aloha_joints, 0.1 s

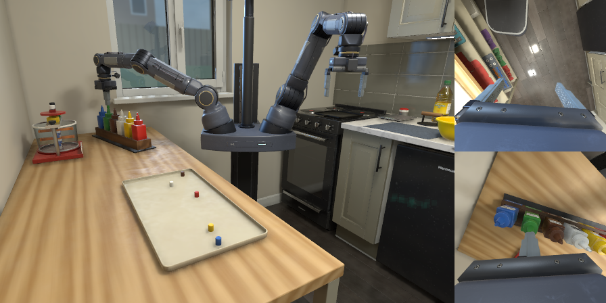R joints 90 41 -56 41 47 91 -102, -109 -761 202, 0 -1 -100, 36 93 -1, 0. L joints 0 10 -1 86 -20 83 1, 431 309 305, 0 0 -100, 0 100 0, 110. Torso joints 582. Base. Camera 1427 -101 395, -96 0 -29, 0 100 0
[0.007, 0.180, -0.013, 1.508, -0.350, 1.454, 0.022, 1.00, 1.568, 0.720, -0.971, 0.723, 0.812, 1.594, -1.782, 0.00, 0.582, 0.000, 0.000, 0.000]

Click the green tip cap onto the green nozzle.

[0.005, 0.180, -0.012, 1.507, -0.351, 1.457, 0.025, 1.00, 1.563, 0.736, -0.965, 0.739, 0.813, 1.575, -1.786, 0.00, 0.581, 0.000, 0.000, 0.000]
